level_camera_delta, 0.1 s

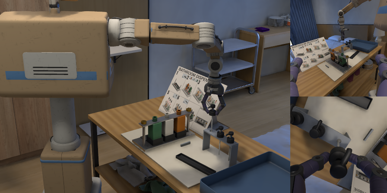R 318 737 1636, 1 100 0, -87 0 49, 27, tips 0 -22 145, 0 21 146. L -488 524 1802, 99 7 -15, -16 7 -99, 126, tips 0 75 146, 0 -74 147. Base. Camera 1784, 0 37 93, 100 0 0

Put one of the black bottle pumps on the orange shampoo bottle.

R499477503500504501486t500520493i500473488 L500500500500500500500
